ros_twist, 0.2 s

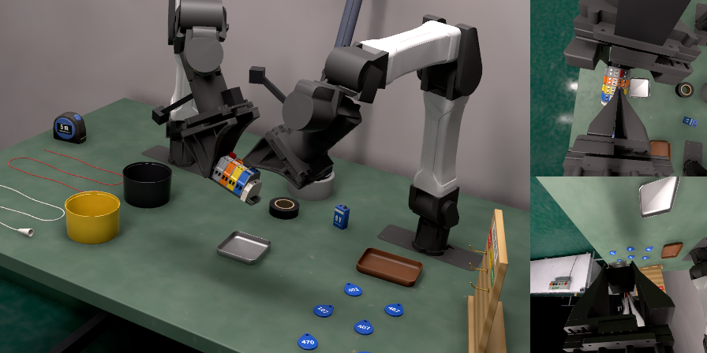R 390 4 198, 11 51 -85, -99 0 -12, 41. L 381 68 231, 9 -62 -78, -99 1 -12, 3. Camera 1333 637 740, -78 -44 -44, -52 85 8

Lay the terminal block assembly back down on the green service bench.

right_twist: {linear: {x: -0.013, y: -0.068, z: -0.068}, angular: {x: -0.42, y: 0.14, z: -0.10}}
right_gripper: {position: 0.031}
left_twist: {linear: {x: -0.009, y: -0.022, z: 0.082}, angular: {x: -0.23, y: -0.09, z: -0.08}}
left_gripper: {position: 0.000}
